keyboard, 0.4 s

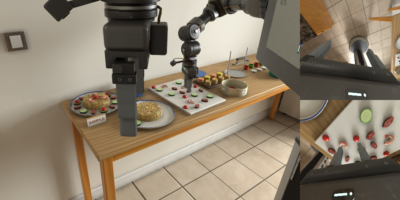R 204 519 1140, 0 100 0, -15 0 99, 46. L -23 163 301, 0 100 0, 5 0 100, 110. Camera 604, 0 46 89, 100 -1 0

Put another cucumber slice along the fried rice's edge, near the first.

R> d41 f17 w37 e12
